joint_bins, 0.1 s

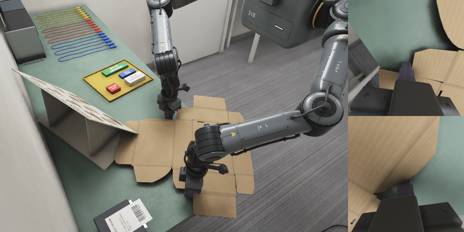R joints 75 18 -104 84 -70 -12 141, 460 -80 832, -1 -1 -100, 25 -97 1, 0. L joints 62 31 -75 61 -71 -24 74, 595 261 834, 13 1 -99, -61 -79 -8, 0. Torso joints 469. Base. Camera 891 580 1622, -41 -59 -70, -84 54 3

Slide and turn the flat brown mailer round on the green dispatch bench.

128 128 128 128 128 128 128 14 128 128 128 128 128 128 128 1 128 128 128 128
